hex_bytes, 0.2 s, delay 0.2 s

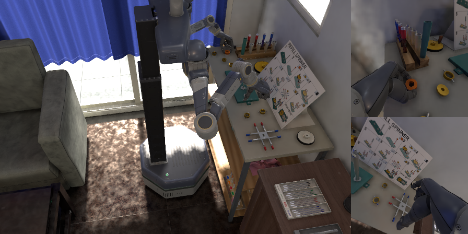R 382 1047 1038, 0 100 0, 99 0 15, 72, tips 15 -12 123, 15 105 124, 6 44 74, -10 40 66, -22 39 59. L 335 1253 1692, 9 83 -55, -99 0 -16, 18, tips 15 -24 124, 15 -69 125, 6 -44 64, -10 -41 58, -21 -40 53. Base. Camera 2069, -1 75 66, 100 2 0

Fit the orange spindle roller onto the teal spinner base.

80080080080080080040180080080080080080080080080080080080080080080084680D79F800800800F868008008008008008008008008008057EA7F67F87EB7EE800800800
